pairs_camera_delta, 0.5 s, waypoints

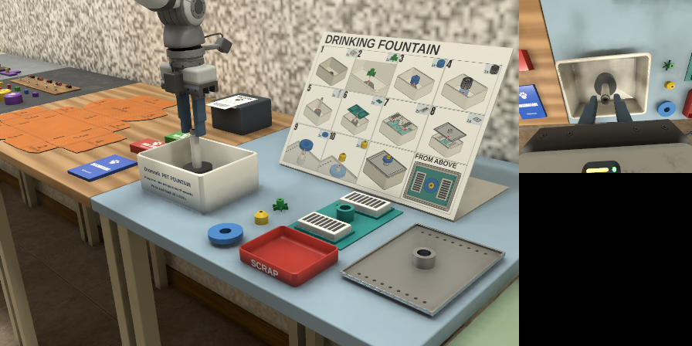R -126 -86 1095, 5 93 37, 72 22 -66, 30. Camera 444, -6 -93 -37

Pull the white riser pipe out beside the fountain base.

position x=+0 y=+0 z=+0 grip=-30
